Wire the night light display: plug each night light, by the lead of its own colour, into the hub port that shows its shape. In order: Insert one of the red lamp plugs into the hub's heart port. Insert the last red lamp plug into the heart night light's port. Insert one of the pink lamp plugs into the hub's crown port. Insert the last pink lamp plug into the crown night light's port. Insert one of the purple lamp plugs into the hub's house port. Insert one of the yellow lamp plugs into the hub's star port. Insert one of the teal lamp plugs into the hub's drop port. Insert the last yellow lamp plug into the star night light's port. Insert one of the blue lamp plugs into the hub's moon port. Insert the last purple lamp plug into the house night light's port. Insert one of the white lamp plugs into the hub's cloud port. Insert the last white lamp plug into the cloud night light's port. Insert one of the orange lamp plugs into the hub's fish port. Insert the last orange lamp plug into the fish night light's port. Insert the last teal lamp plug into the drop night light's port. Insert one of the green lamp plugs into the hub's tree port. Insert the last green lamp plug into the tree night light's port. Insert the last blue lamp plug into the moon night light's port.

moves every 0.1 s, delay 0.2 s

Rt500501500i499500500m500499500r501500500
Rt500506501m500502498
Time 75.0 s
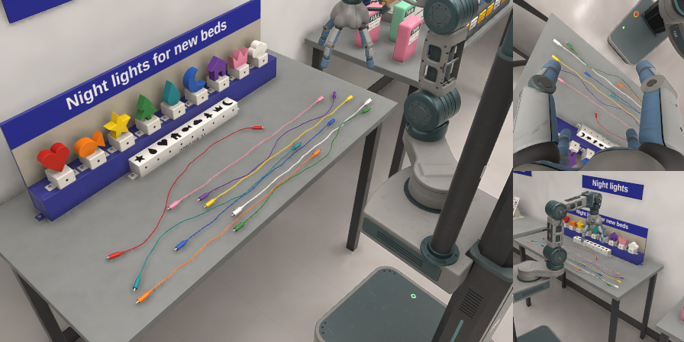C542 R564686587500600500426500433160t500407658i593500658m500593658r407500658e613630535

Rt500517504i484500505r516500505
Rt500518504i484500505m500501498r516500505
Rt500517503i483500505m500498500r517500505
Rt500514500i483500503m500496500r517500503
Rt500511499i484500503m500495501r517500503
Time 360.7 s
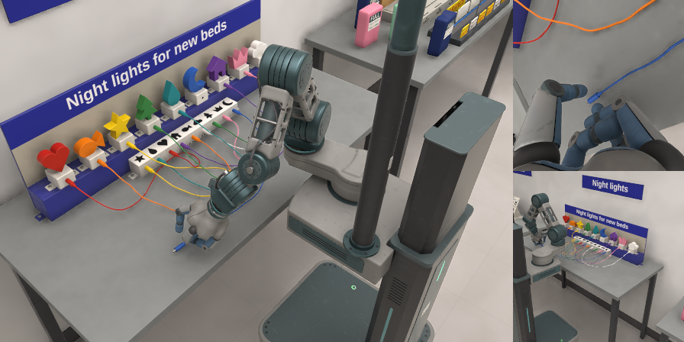C542 R452754465449585512563547438017t500461657i484500627m500497644r522500596e513640487

R499511499e498510496
R500507501e498505497
Re499500499
hold
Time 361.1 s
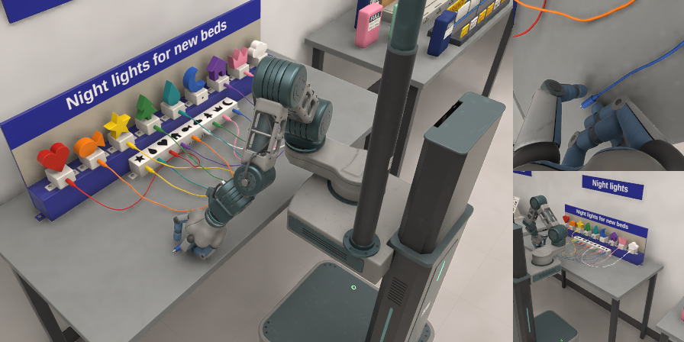C542 R451761464449585512563547438017t500461657i484500627m500497644r522500596e510645483

hold
hold
Rt500511500
Rt500512501
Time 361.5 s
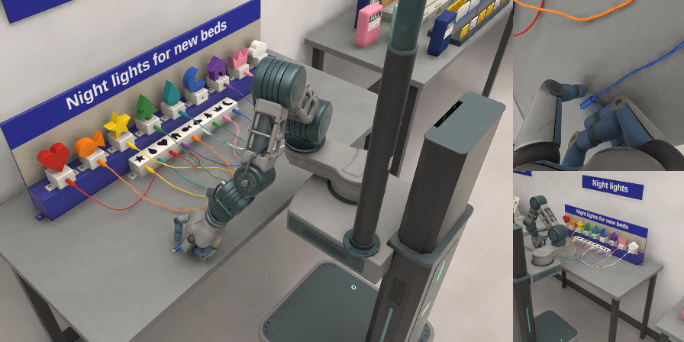C542 R451761464449585512563546438017t500461657i484500627m500497644r522500596e509645482

Rt500512501
Rt500509500
Rt500511499
Rt500514497
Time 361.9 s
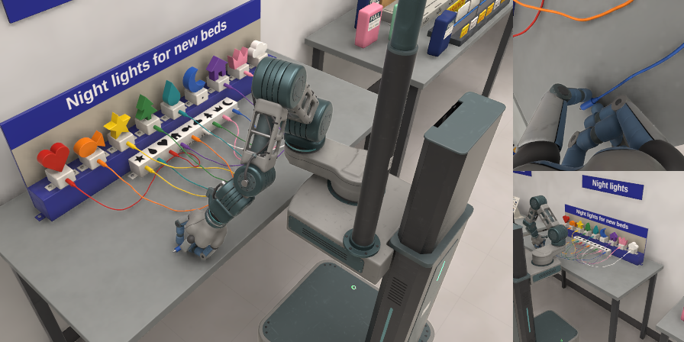C542 R451761464449585512563546438006t500472658i484500627m500497644r522500596e509645482

Rt500516496
R501502499500499500500t500518494
R501502499t500519491
Rt500518490m500489490
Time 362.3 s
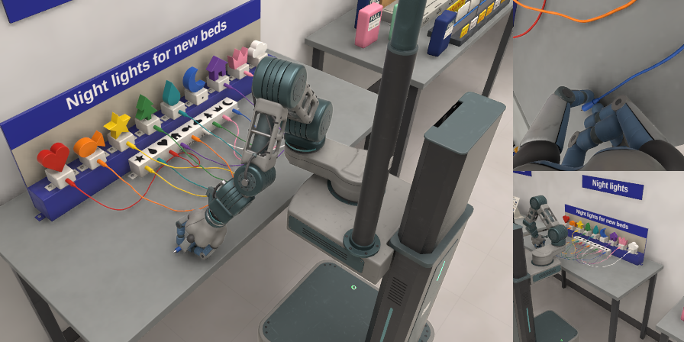C542 R451761465448585512563547438003t500476660i484500627m500498645r522500596e510645483

Rt500514491
Rt500512492
R501501499t500511492
R501496499t500513492
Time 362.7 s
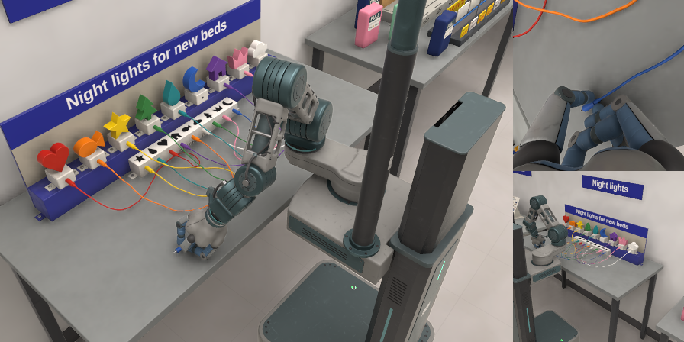C542 R451761464448585512563547438003t500477658i484500628m500499645r522500596e510645482

R500489501499501500500
R501478508499505499500
R502471518498509498500
R503473532497513497500
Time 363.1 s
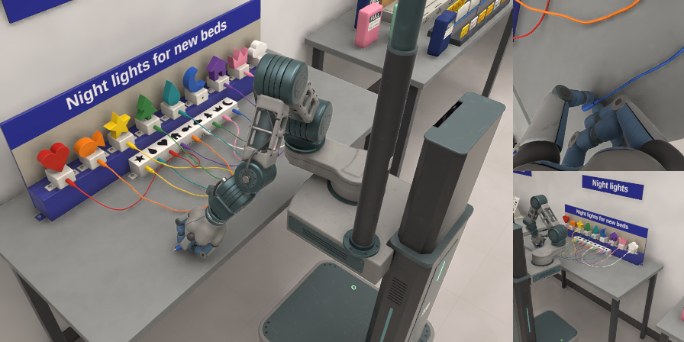C542 R451758465449585512562546437003t500477656i484500628m500499645r522500596e511644484

R505478544496516497500
R505483549496517497500
R506487551496517497500
R506490552496517497500
